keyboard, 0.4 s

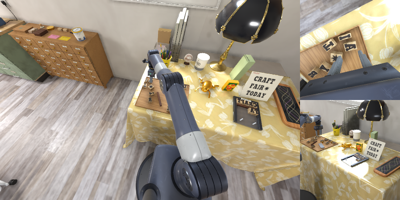R 20 688 677, -1 100 1, 37 0 93, 52. Base. Camera 752, 0 83 56, 100 0 0

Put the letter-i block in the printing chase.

> a3 f1 w2 B 8 45 0.0
